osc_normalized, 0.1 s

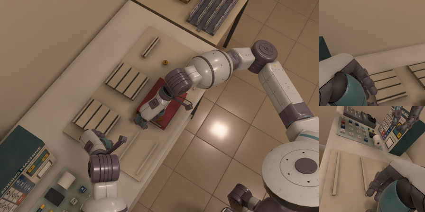R 690 43 73, -1 0 -100, 38 93 0, 28, tips 20 38 152, 34 86 155, 9 86 154. L 739 261 207, -2 -46 -89, -99 -14 9, 17, tips 21 -39 153, 30 -76 155, 6 -76 155. Base. Camera 413 493 1386, 20 -37 -91, -76 -64 9

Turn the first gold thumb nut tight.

[0.011, -0.021, -0.001, 0.000, 0.000, 0.000, 0.39, 0.000, -0.012, 0.002, 0.000, 0.000, 0.000, 0.000, 0.000, 0.000, 0.000, 0.000, 0.000, 0.000, 0.000, 0.000, 0.72, 0.000, 0.000, 0.000, 0.000, 0.000, 0.000, 0.000, 0.000, 0.000, 0.000, 0.000, 0.000]
